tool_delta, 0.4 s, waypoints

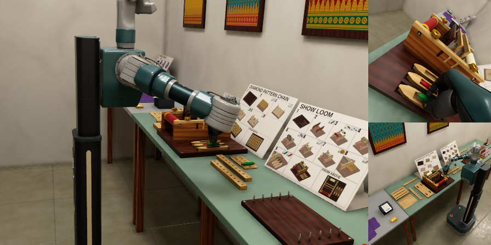R 151 491 1590, 1 100 0, -31 1 95, 1, tips 15 36 124, 16 59 125, 6 45 65, -10 42 58, -22 41 53. Base. Camera 1348, 1 25 97, 100 -5 0

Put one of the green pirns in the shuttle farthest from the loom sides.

R500500510500500500499t501507498i501495498m500500500r500500500l500500500 B500500500
